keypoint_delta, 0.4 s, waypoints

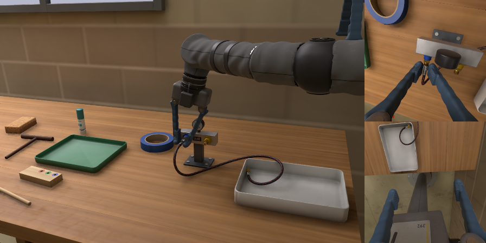R 392 110 827, 0 100 0, 26 0 97, 124. L -13 393 872, -21 98 3, 91 20 -35, 11. Camera 485, -1 36 93, 100 3 0

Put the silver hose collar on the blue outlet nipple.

R500500500 L527512490434483525458478516
